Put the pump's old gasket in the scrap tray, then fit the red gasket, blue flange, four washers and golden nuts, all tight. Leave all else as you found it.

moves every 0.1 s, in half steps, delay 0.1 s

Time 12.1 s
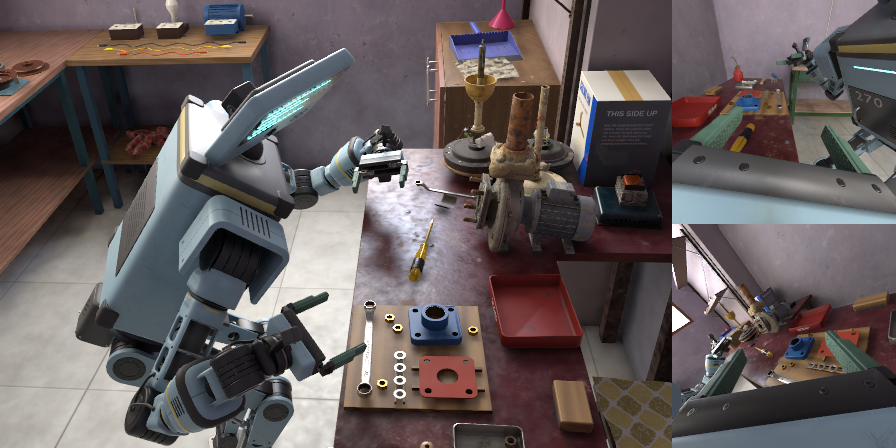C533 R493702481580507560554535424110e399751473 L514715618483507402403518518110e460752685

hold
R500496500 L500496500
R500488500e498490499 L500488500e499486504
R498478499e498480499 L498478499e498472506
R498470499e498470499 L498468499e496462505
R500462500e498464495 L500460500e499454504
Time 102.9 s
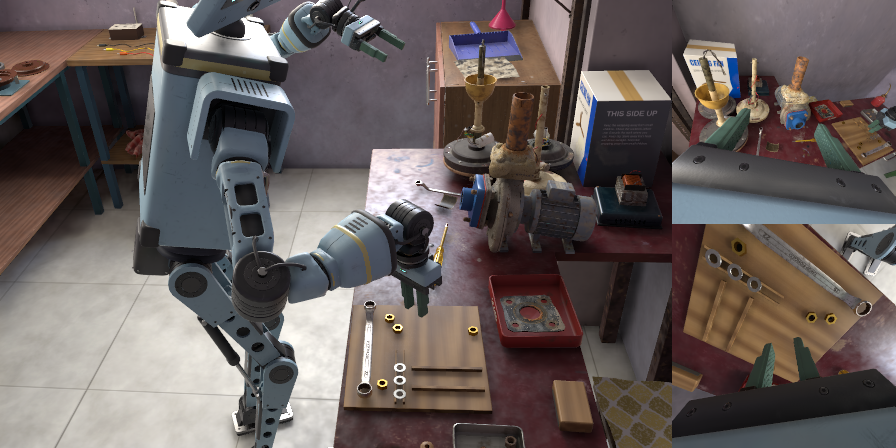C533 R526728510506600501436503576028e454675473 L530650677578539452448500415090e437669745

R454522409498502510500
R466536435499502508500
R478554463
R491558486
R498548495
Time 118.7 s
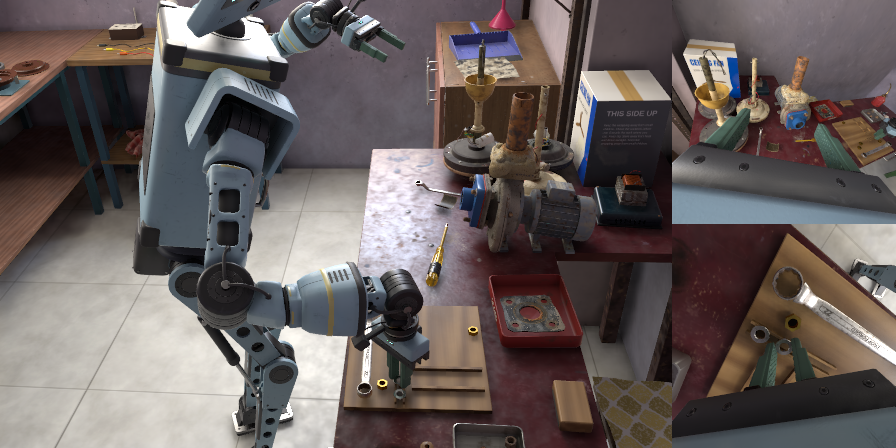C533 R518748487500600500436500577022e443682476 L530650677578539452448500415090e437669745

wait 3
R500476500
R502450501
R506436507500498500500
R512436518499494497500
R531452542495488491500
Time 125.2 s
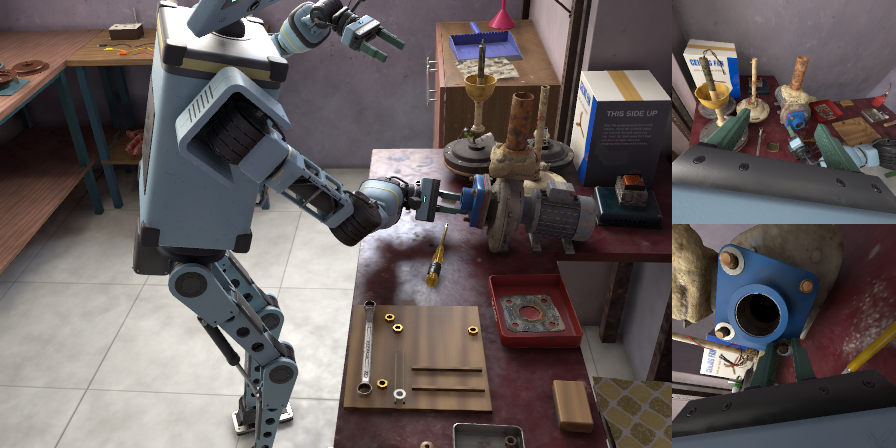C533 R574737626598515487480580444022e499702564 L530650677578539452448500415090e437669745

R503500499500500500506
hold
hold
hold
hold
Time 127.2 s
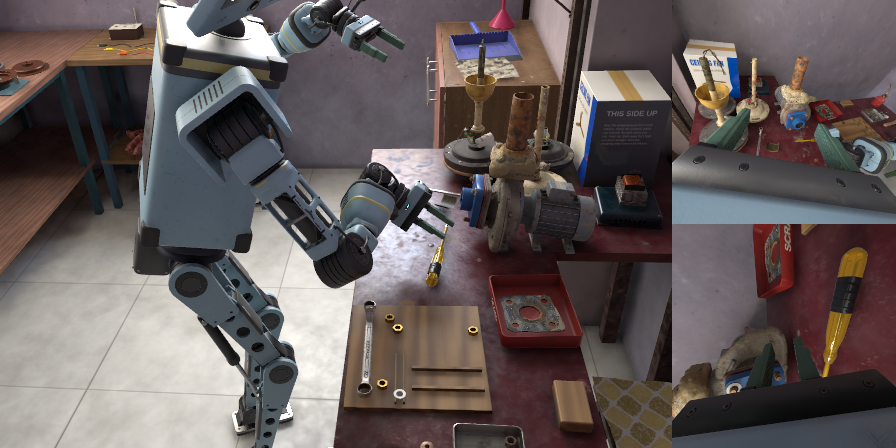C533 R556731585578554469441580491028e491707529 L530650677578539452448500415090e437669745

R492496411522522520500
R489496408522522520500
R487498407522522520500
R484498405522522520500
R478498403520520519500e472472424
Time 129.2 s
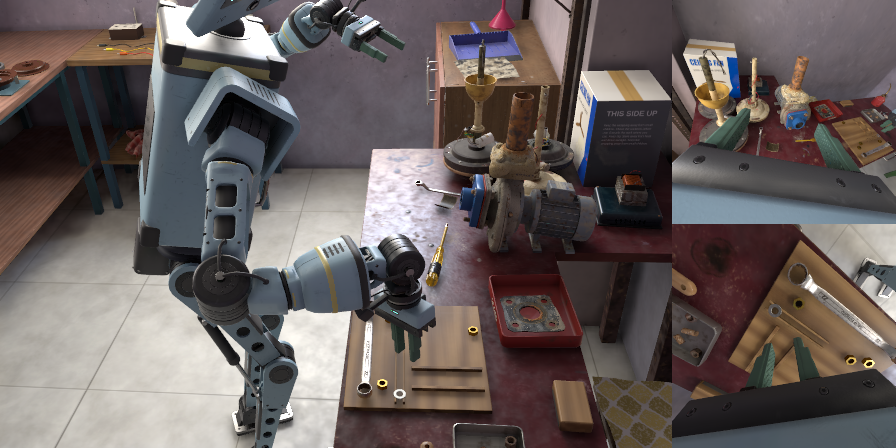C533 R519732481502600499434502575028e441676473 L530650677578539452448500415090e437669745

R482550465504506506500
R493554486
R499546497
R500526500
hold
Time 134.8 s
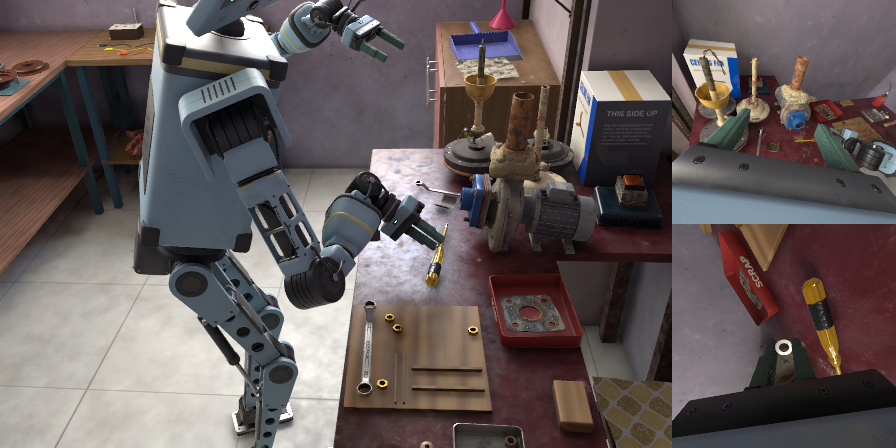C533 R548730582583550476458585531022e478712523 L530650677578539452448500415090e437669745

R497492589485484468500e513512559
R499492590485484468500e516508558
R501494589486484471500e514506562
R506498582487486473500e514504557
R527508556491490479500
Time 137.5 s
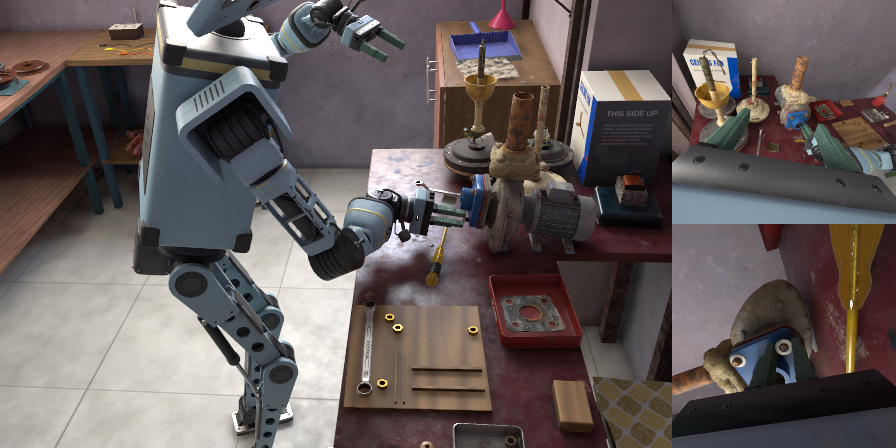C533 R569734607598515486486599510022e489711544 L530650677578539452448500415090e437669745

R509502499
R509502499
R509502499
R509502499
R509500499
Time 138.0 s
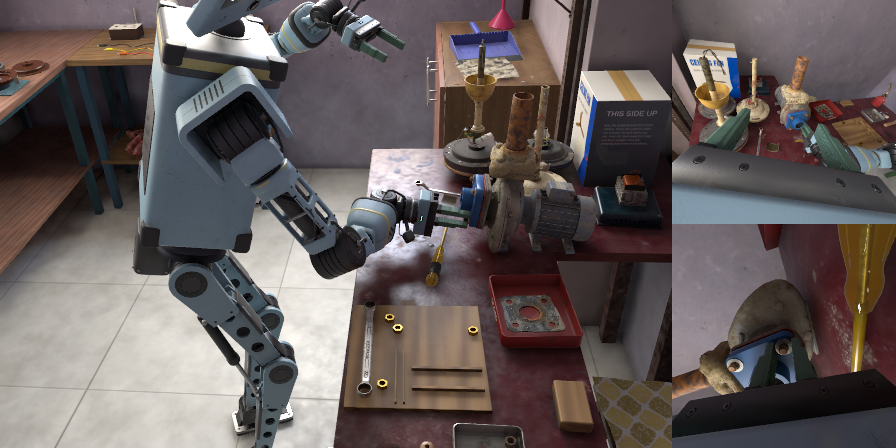C533 R572735607598515486486599510022e490710544 L530650677578539452448500415090e437669745

R504500500
hold
R500500500
hold
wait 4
R500500500500500500510
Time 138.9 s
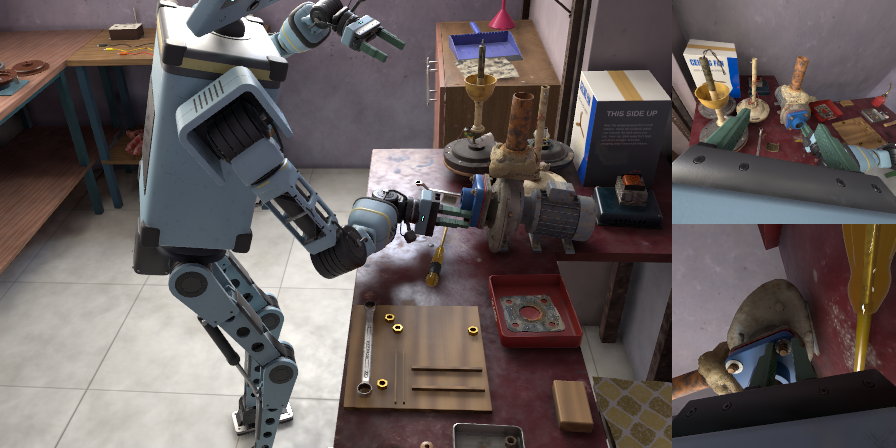C533 R572734607598515486486599510022e490710544 L530650677578539452448500415090e437669745

R500500500500500500506
hold
hold
hold
hold
R481498503
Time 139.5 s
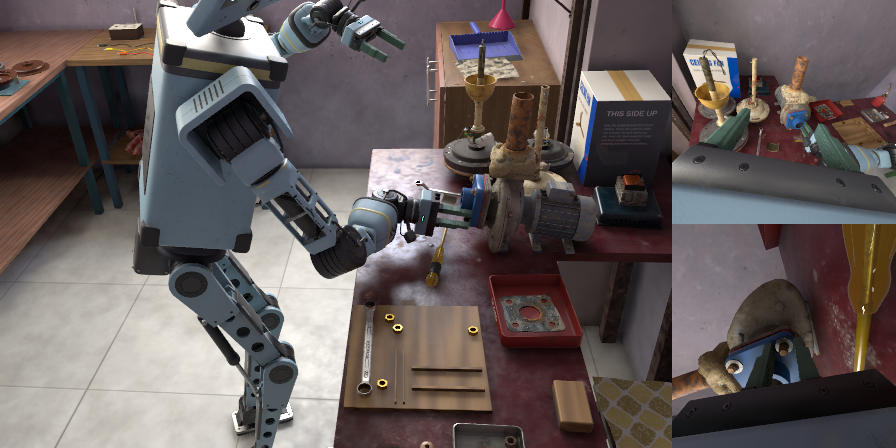C533 R572734607598515486486599510028e490710544 L530650677578539452448500415090e437669745

R461494506500500500514
R451492509
R454486512
R474478526
R497470540
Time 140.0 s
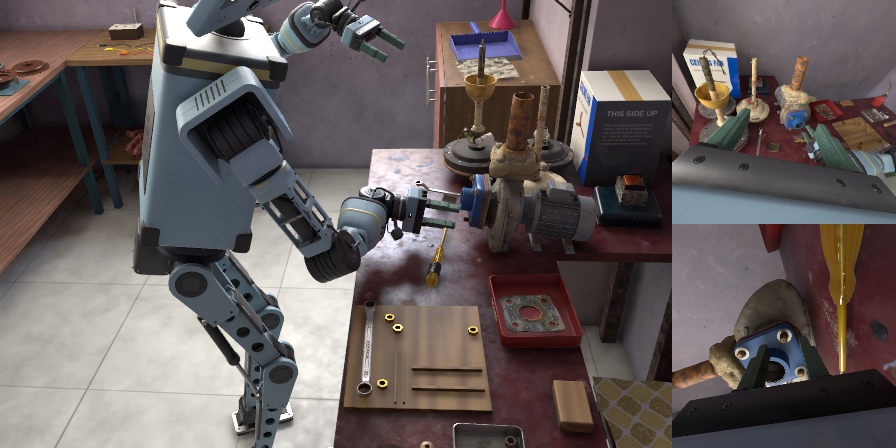C533 R562732609598515486486599510042e486713545 L530650677578539452448500415090e437669745

R508466544
R511472539
R516480526
R517490511
R512498503
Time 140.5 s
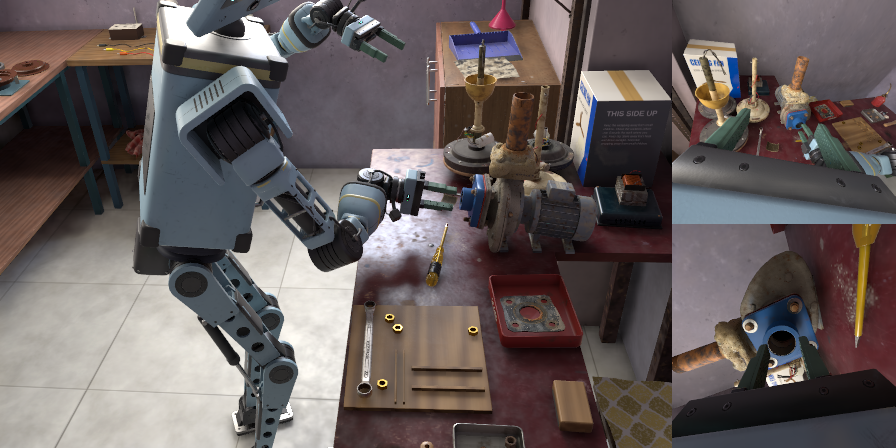C533 R565725618598515486486599510042e489711553 L530650677578539452448500415090e437669745

hold
hold
hold
R503500499
R507502498
R510502497
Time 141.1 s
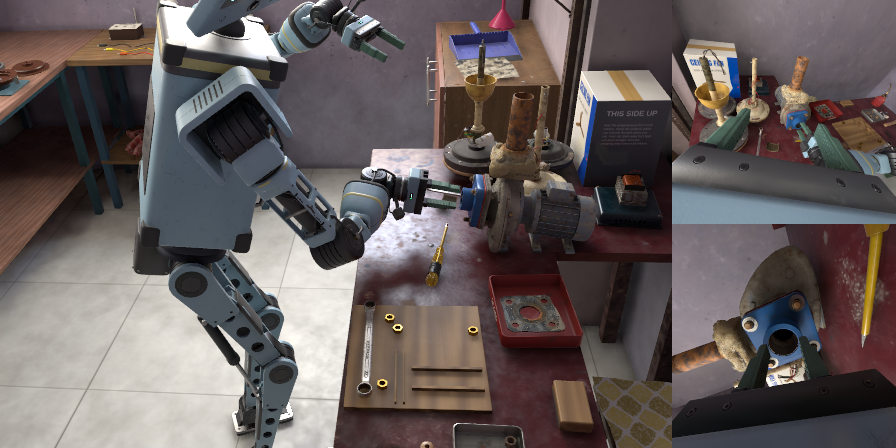C533 R566725618598515486486599510042e489711553 L530650677578539452448500415090e437669745

R511502500
R511502500
R511502500
R510502497
hold
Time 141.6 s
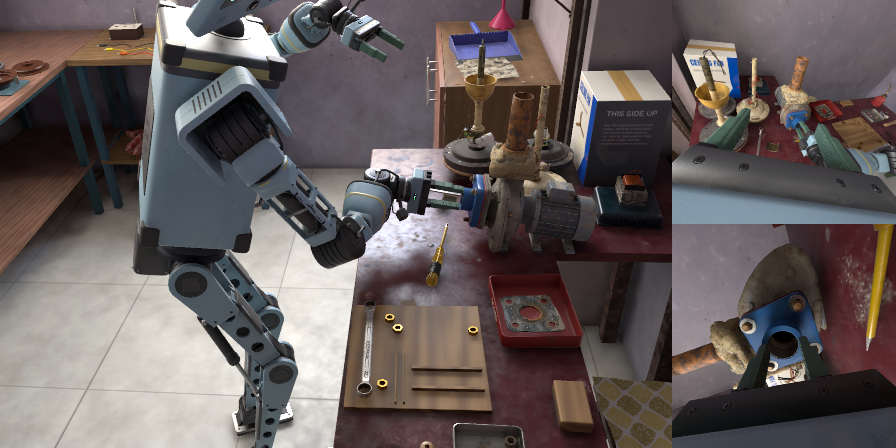C533 R568725618598515486487599510042e490710553 L530650677579539452448500415090e437669745

hold
R485496500e500500496
R461490502499500504496e493506491
R446492496497498512500
R446498483496496520496
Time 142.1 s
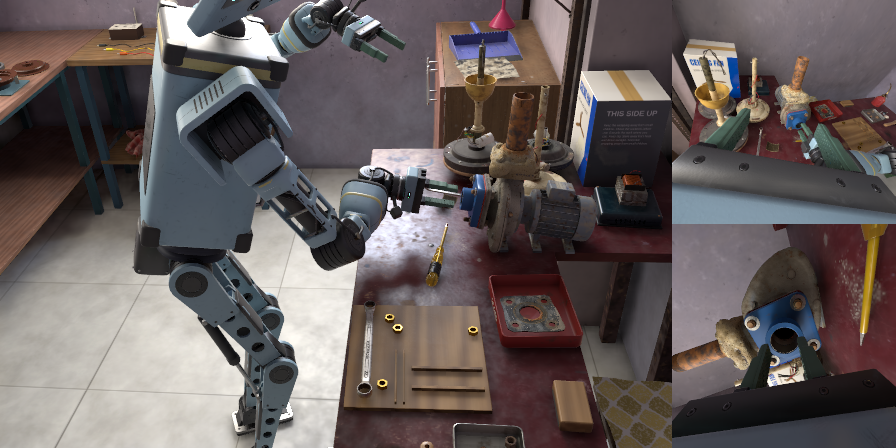C533 R561724618597518487483598509038e488712551 L530650677578539452448500415090e437669745

R463504468495494528500
R479514460495494535496
R490518455494494536500
R491518453493494538496
R491516453493494538500
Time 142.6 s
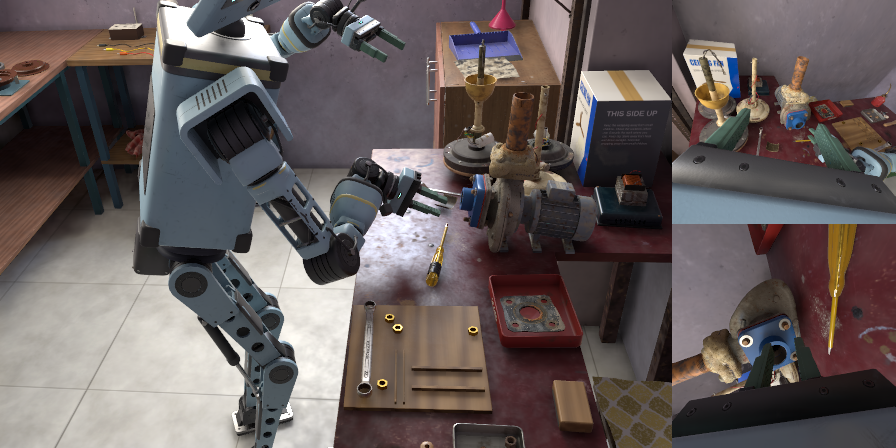C533 R555727607588547490453588503026e486712539 L530650677578539452448500415090e437669745

R491516453493494538500e509486461
R487516452492492536500e511484457
R486514449492490536500
R481514445494488536500
R478508442495488535500
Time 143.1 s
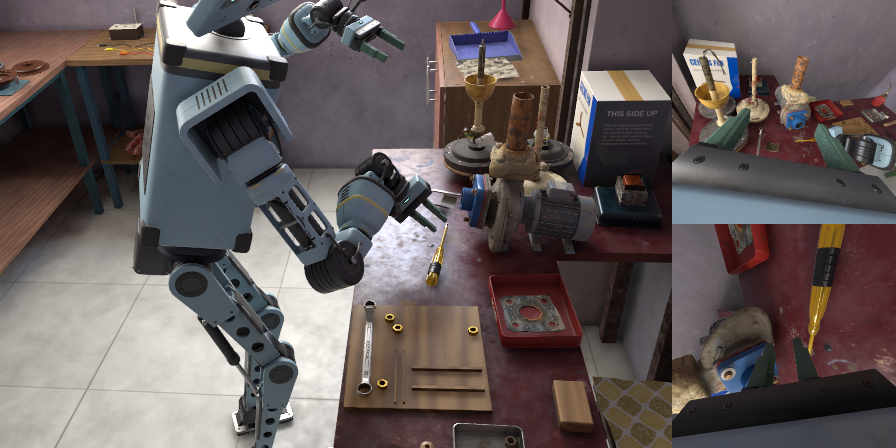C533 R551731594568573493426567492026e488708527 L530650677578539452448500415090e437669745

R472508440493486534500
R469506436494484532500
R465504432494482532500
R462504429495480530500
R459502424495478530500
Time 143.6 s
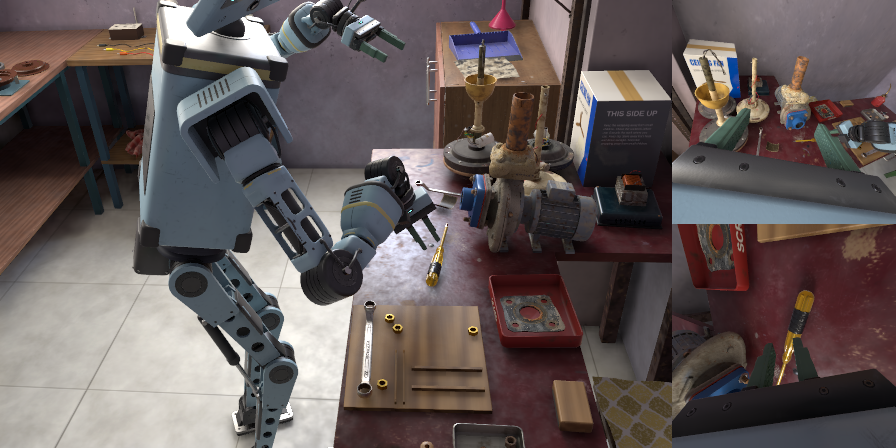C533 R542733576544590497413542475026e486702510 L530650677578539452448500415090e437669745

R454500420495478530500
R449496417495476528500
R446496414496472526500
R447494412496472526500
R445494411498472527500
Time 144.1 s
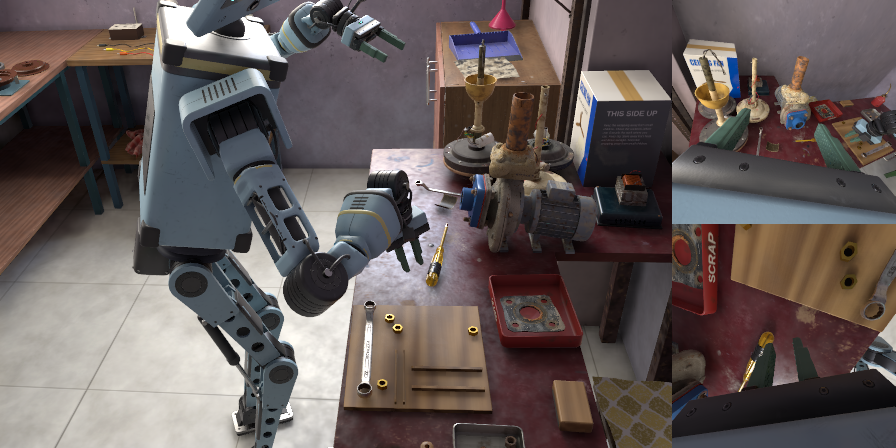C533 R528732553520598500414518453026e478685487 L530650677578539452448500415090e437669745

R445496411498472527500
R449500417497474525500
R462522438497480518500
R477546461497488512500
R488556482
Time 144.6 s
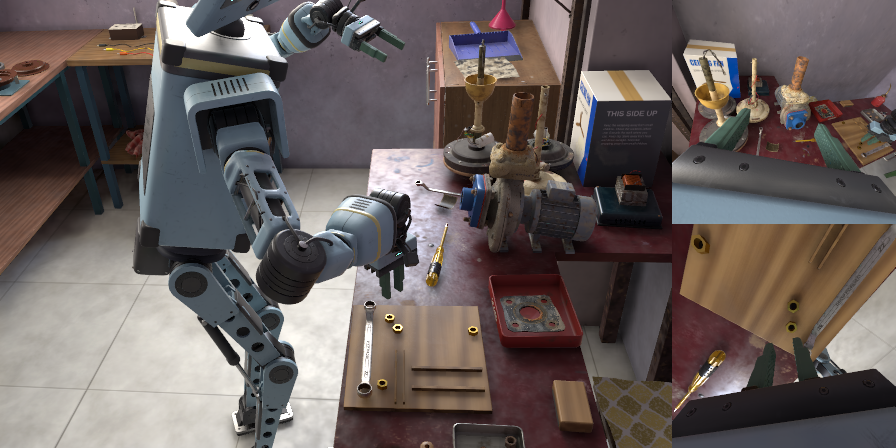C533 R517736535501600500423501436026e472665474 L530650677578539452448500415090e437669745

R495550496
R500530500500500500500
hold
R500500500
hold
R500502500
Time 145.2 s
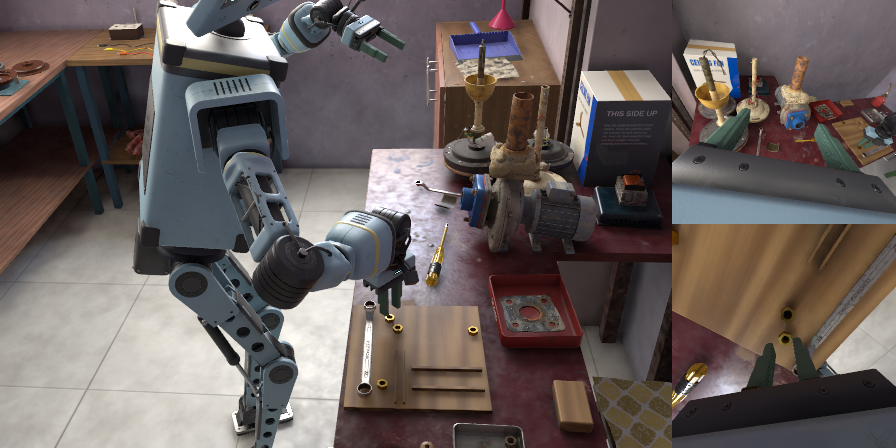C533 R516743534500600500424500435026e471669474 L530650677578539452448500415090e437669745

R499514497500498500500
R497524497500494500500
R496526499
R498522499
R500514500
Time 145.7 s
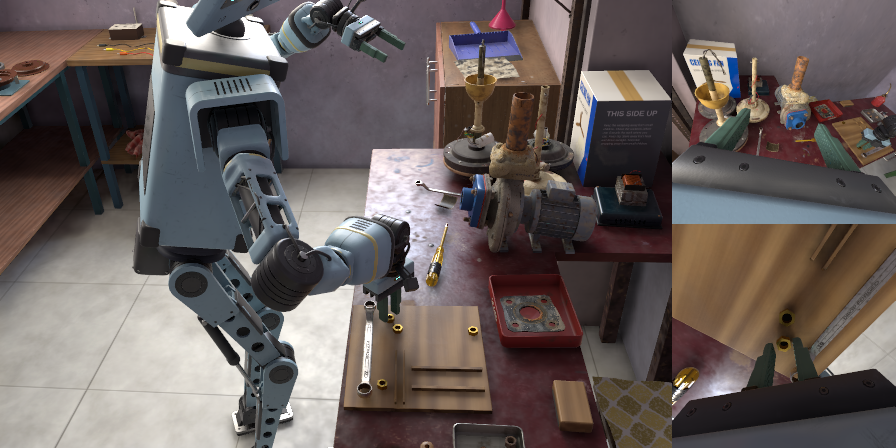C533 R516748533500600500425500433026e470671475 L530650677578539452448500415090e437669745

hold
hold
hold
R500500500500500500474
hold
hold
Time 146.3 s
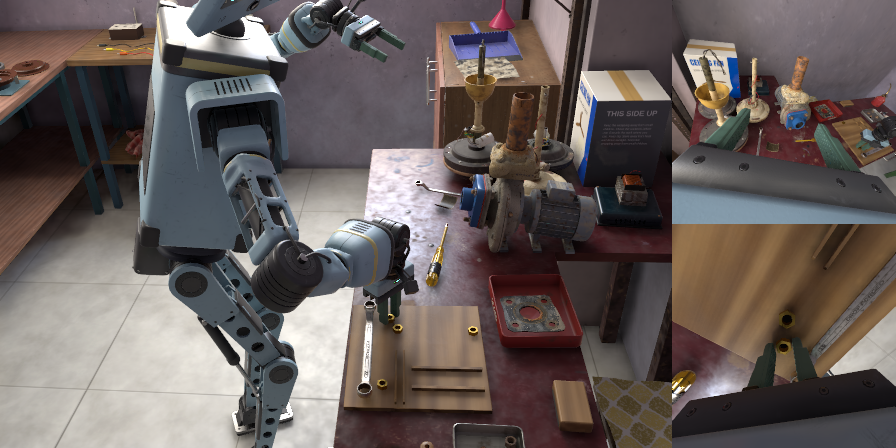C533 R516749534500600500425500433018e470672475 L530650677578539452448500415090e437669745

hold
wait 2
R501474498
R502448501
R504434506499496497500
R508436512498492495500
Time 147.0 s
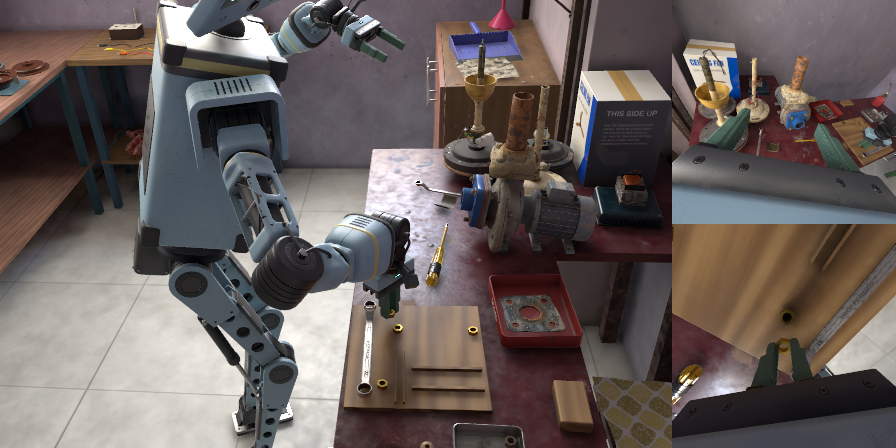C533 R516742534501600500426500433018e471667474 L530650677578539452448500415090e437669745

R519450523494484487500
R527470534493478480500
R531486540492474476500
R533494541491472475500
R532498543491472475500
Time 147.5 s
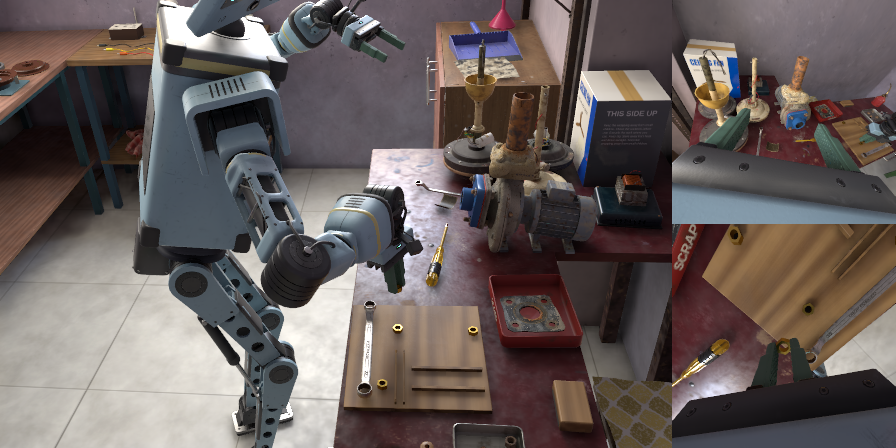C533 R522732541517598496440507420018e475673478 L530650677578539452448500415090e437669745

R534498544491472475500
R534498544491472473500
R532498545491472473500
R529496546491474475500
R531494547491474475500
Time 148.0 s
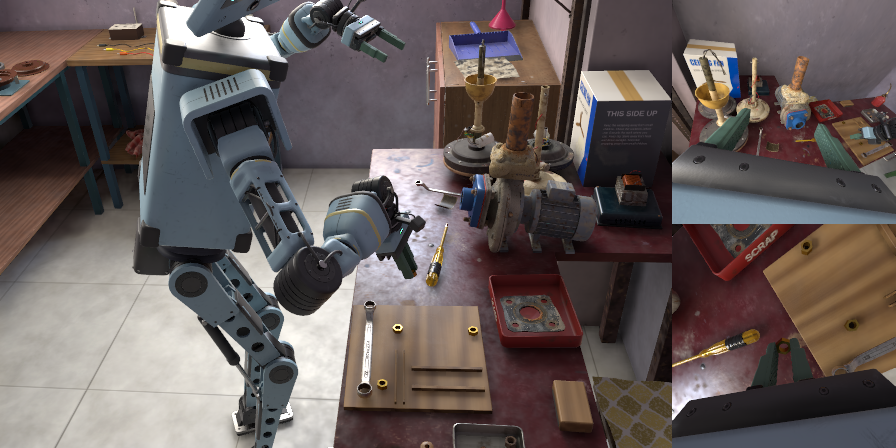C533 R531731553542591495465511407018e479684486 L530650677578539452448500415090e437669745

R530494549488474476500
R529492552486476475500
R527490556486478475500
R525490557486478475500
R524488559484478476500
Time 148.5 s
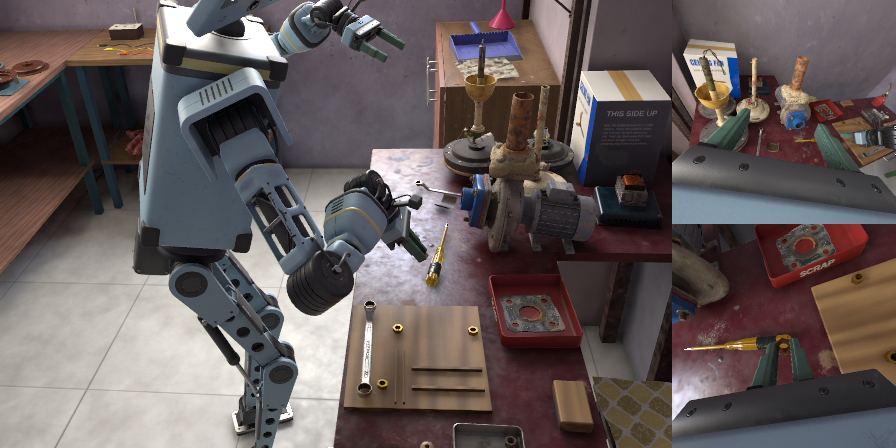C533 R539729568562578497489504401018e484693497 L530650677578539452448500415090e437669745

R522486563482480476500
R521484566479482477500
R520482570479484477500
R518480574477486476500
R515478575475488477500
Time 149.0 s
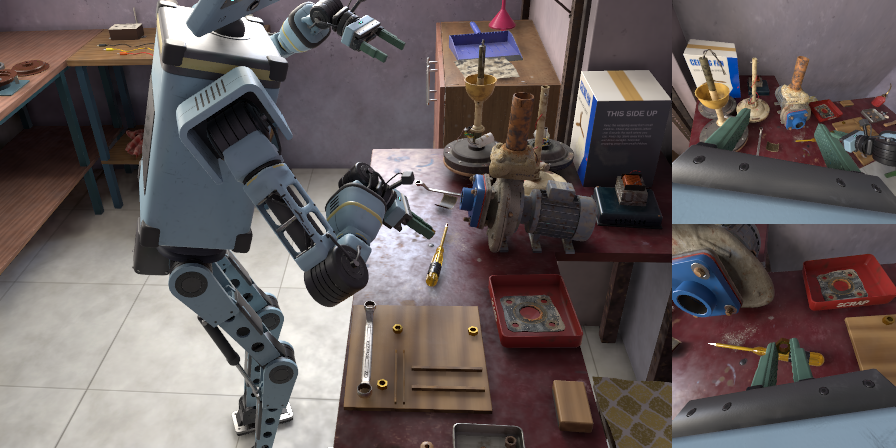C533 R545725585579561495505486401018e492700514 L530650677578539452448500415090e437669745

R514476579473490476500
R513474582473492476500
R511474586473492476500
R510472588471494476500
R510470590471494476500
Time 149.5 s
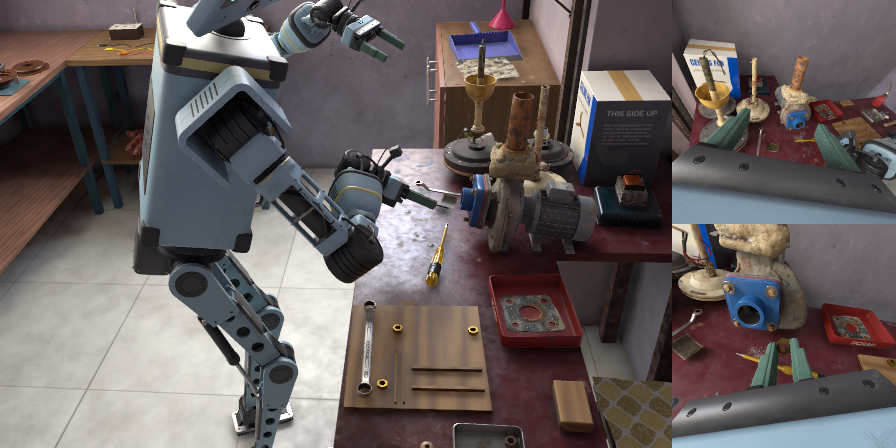C533 R549718607591540489507460409018e500702540 L530650677578539452448500415090e437669745

R510470590473494476500
R516476584472494478500
R525482572476494480500
R542498545484496487500
R558514517491498494500
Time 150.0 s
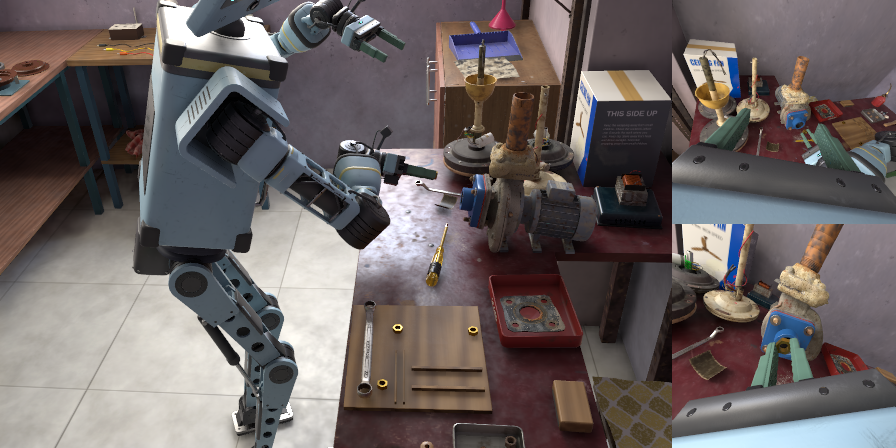C533 R554712629598517486500438422018e504698561 L530650677578539452448500415090e437669745

R560518500
R547518495
R526510495
R510504497
hold
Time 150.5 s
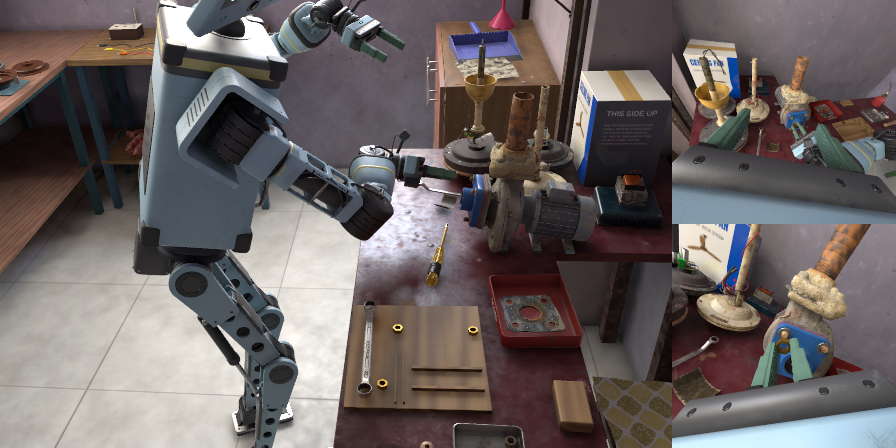C533 R565715629598515486499436423018e505696561 L530650677578539452448500415090e437669745

hold
R515502495
R532506491
R534506490
R526506493
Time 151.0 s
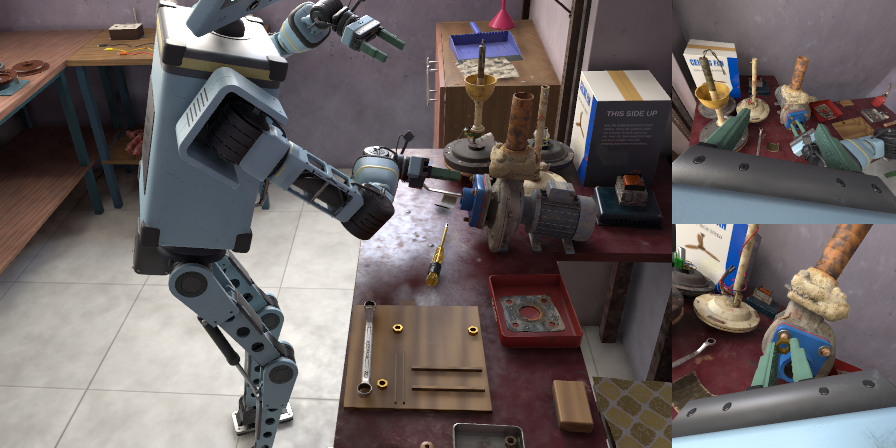C533 R570716628598515486499436423018e506695561 L530650677578539452448500415090e437669745

R514504497
hold
hold
R500500500
R504500500
R507502498
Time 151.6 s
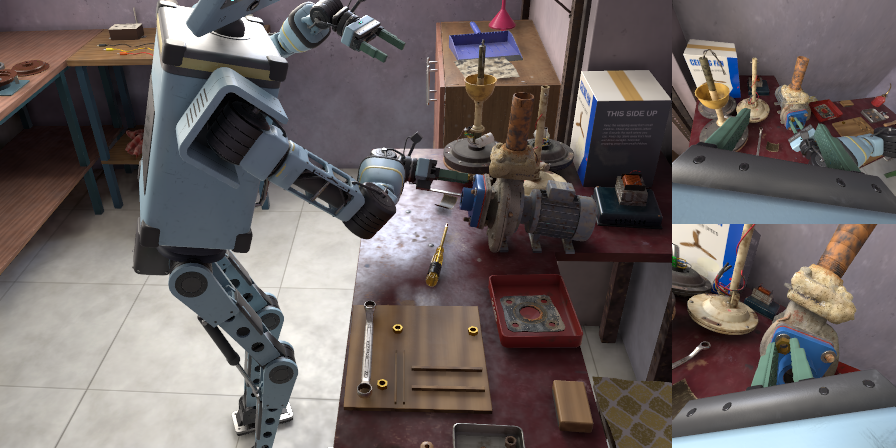C533 R573717628598515486499436423018e506695560 L530650677578539452448500415090e437669745

R509502499
R500500500
hold
hold
hold
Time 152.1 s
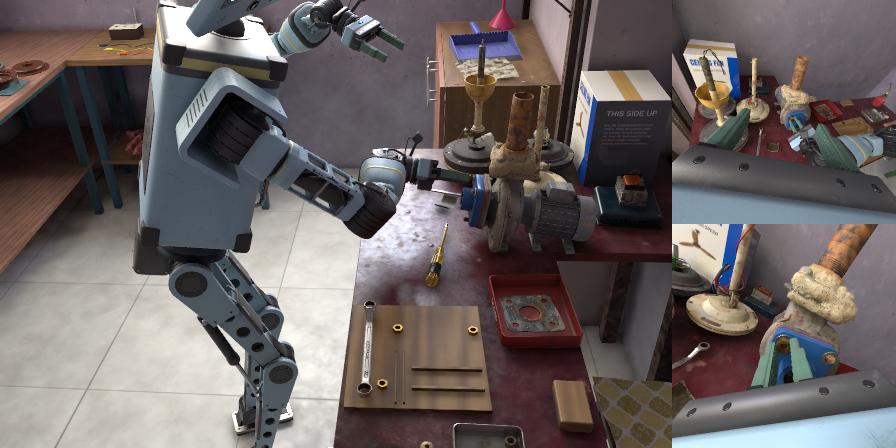C533 R573717628598515486499436423018e506695561 L530650677578539452448500415090e437669745

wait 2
R500500500521504495500
R500500500544508492500
R500500500574512488500
R502500501597516484500
R502500501607518484500
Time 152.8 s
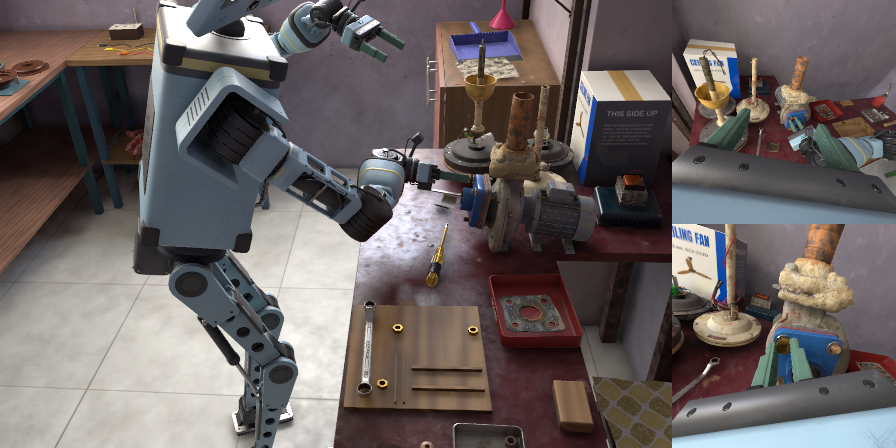C533 R573717628598515486491473404018e502699561 L530650677578539452448500415090e437669745

R502500501609518485500
R502500501607518484500
R502500501609518485500e473520509
R502500501609518485500
R502500501609518485500
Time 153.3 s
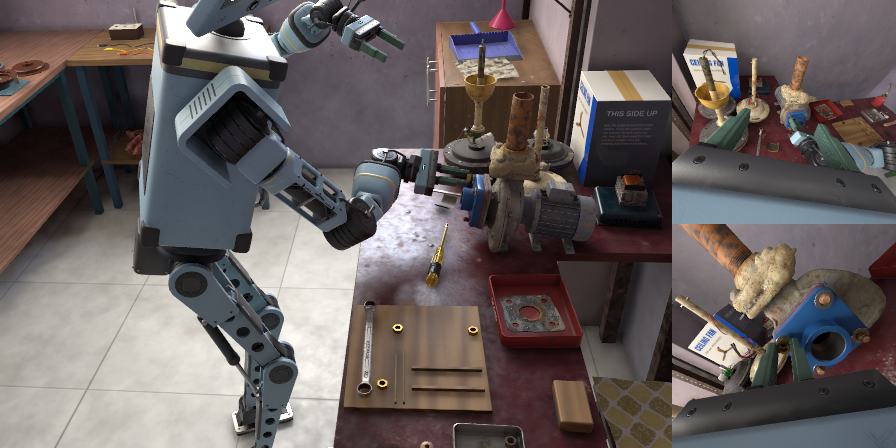C533 R573717628598515486480568430018e494706563 L530650677578539452448500415090e437669745

R502500501609518485500
R503500499609518485500
R503500499609518485500e476512512
R503500499607518486500
R503500499593516487500
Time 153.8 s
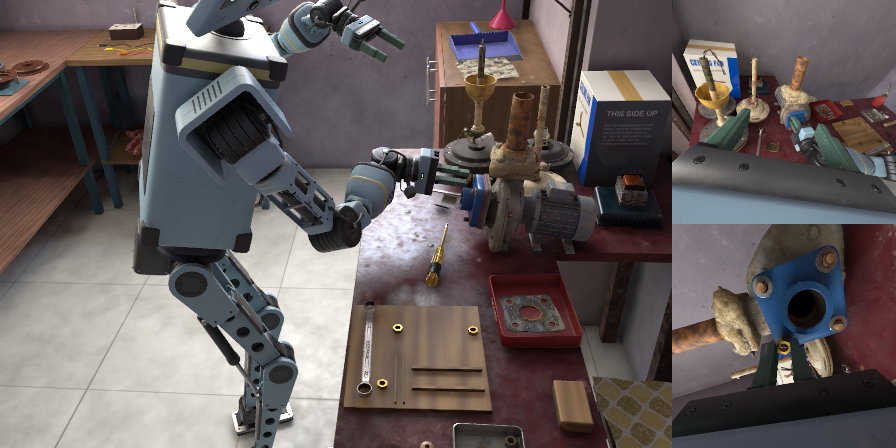C533 R573716628598515487489596524018e486710566 L530650677578539452448500415090e437669745

R503500499573512490500
R503500499543508495500
hold
hold
hold
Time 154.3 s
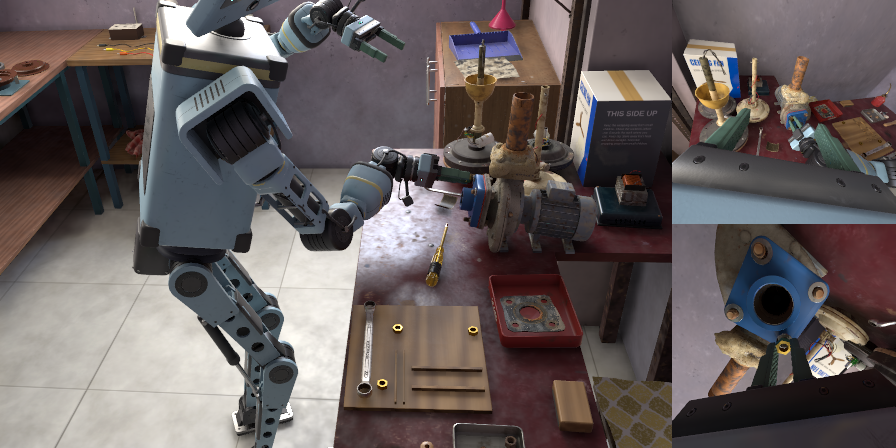C533 R574716628598516486497576565018e483711568 L530650677578539452448500415090e437669745

R503500499478496502510
R503500499455492506509
R500502500425488511500e524490488
R497502501402484515500
R498502499393484516500
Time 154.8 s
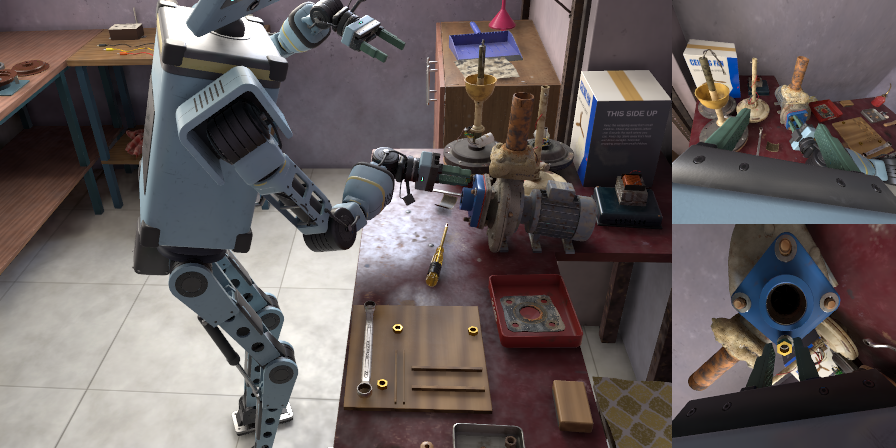C533 R574716628598515486489595528027e487710565 L530650677578539452448500415090e437669745

R500500500391484515500
R500500500390482517500e533482487
R498502499390482517500
R498502499393482516500
R500502500393484516500
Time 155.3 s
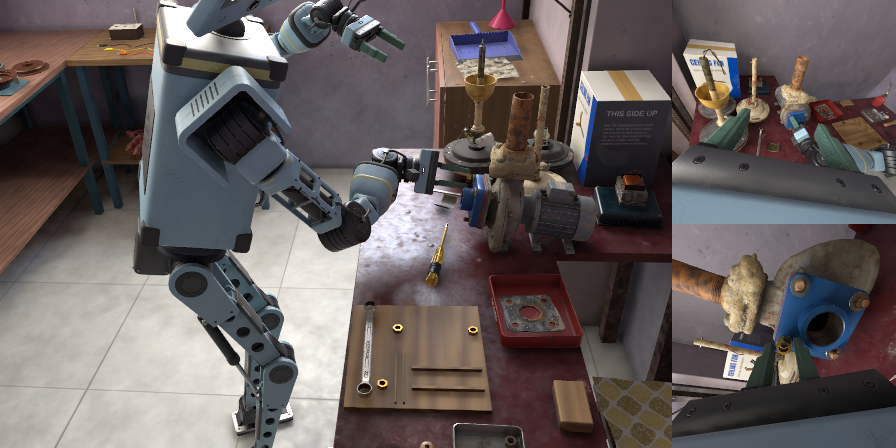C533 R573717628598515486480563425027e495705562 L530650677578539452448500415090e437669745

R500498500390484517500
R501500498390482517500e536472491
R501500498390482517500
R501498498393482516500
R500498500395484514500
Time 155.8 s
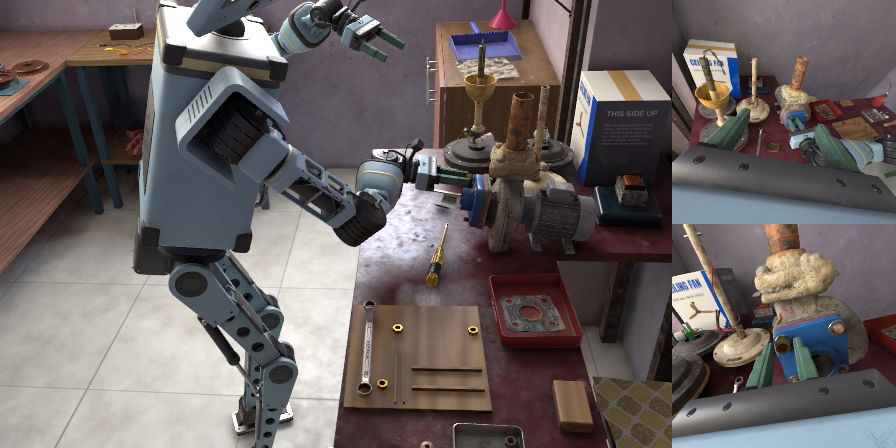C533 R573717627598515486490475404027e504698560 L530650677578539452448500415090e437669745

R500500500404486514500
R500500500431490511500
R500500500464494505487
R500500500504500500500
R500500500541506495500
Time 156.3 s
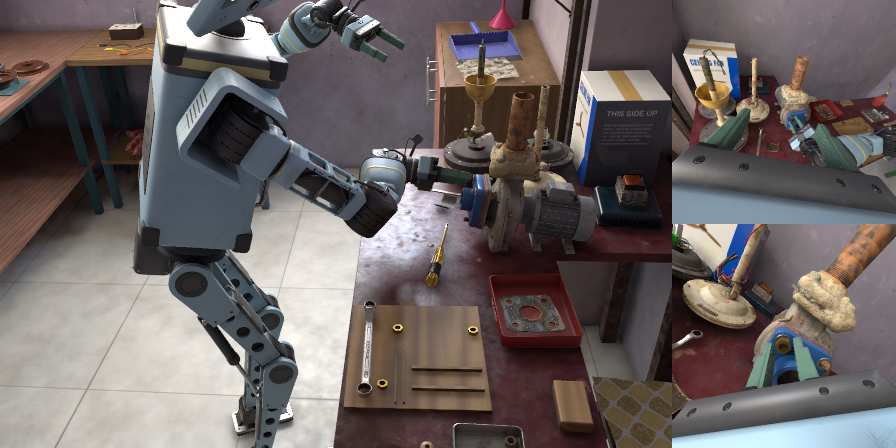C533 R573717627598514486502424435019e507695560 L530650677578539452448500415090e437669745

R500500500575512489500
R500500500598516485500
R500500500607516484500e475524503
R500500500609518485500
R500500500609518485500
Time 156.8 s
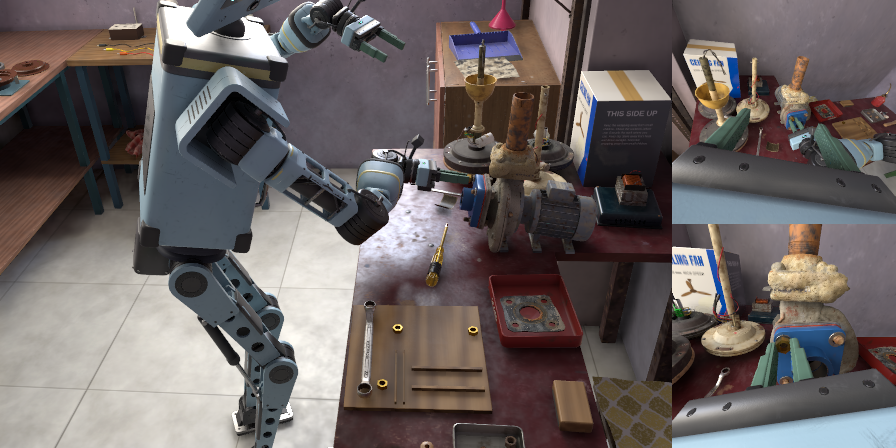C533 R573717628598514487487493401018e500701561 L530650677578539452448500415090e437669745

R501500498610518483500
R501500498609518485500
R501500498609518485500
R501500498609518485500
R501500498609518485500e474516511
